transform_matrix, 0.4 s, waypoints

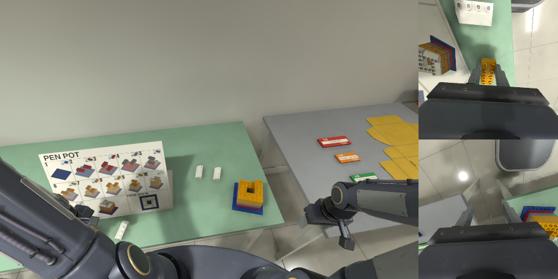R 278 -322 115, 0 0 -100, -5 100 0, 66. L 192 466 40, 0 0 -100, -100 5 0, 30. Base. Camera 50 9 759, 67 7 -74, 10 -99 0
right matrix: -0.999 -0.046 0.003 0.278 -0.046 0.999 0.000 -0.322 -0.003 -0.001 -1.000 0.115; gripper: 0.066
left matrix: -0.054 -0.999 0.002 0.192 -0.999 0.054 -0.002 0.466 0.002 -0.002 -1.000 0.040; gripper: 0.030
base: 0.000 0.000 0.000

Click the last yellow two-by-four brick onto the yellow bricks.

right matrix: -0.999 -0.046 0.003 0.278 -0.046 0.999 0.001 -0.323 -0.003 0.001 -1.000 0.114
left matrix: -0.053 -0.999 0.001 0.224 -0.999 0.053 -0.002 0.389 0.002 -0.001 -1.000 0.093; gripper: 0.000
